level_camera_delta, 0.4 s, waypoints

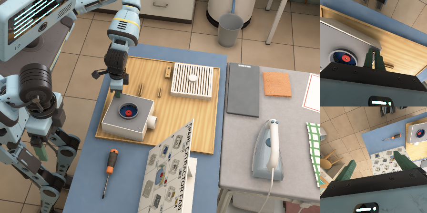R -242 904 581, 0 100 0, 21 0 98, 110. L -122 1348 1087, -1 100 1, 3 0 100, 8. Base. Camera 1434, 3 80 60, 100 -4 0

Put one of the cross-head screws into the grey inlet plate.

R500500500 L499499500499606500492 B500500500
